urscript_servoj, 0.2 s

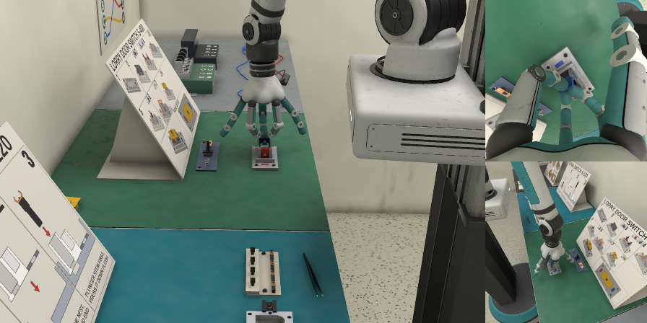R joints 46 37 123 2 25 -145, 338 -281 870, -6 7 -100, -13 99 8, 4, tips 0 -9 133, 94 -30 143, 6 9 133, -6 8 134, -97 -32 142. Torso joints 766. Camera 233 1071 1442, 10 -90 -43, -99 -12 1
servoj([0.7983, 0.6540, 2.1489, 0.0276, 0.4282, -2.5287])
rq_move(248)
set_thumb([0.000, -0.009, 0.133])
set_index([0.094, -0.030, 0.143])
set_middle([0.006, 0.009, 0.133])
set_ring([-0.006, 0.008, 0.134])
set_little([-0.097, -0.032, 0.142])
set_torso([0.766])

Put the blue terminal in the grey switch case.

servoj([0.8233, 0.6543, 2.1694, 0.1130, 0.3831, -2.6358])
rq_move(255)
set_thumb([0.000, -0.005, 0.130])
set_middle([0.003, 0.005, 0.129])
set_ring([-0.003, 0.006, 0.131])
set_little([-0.102, -0.033, 0.138])
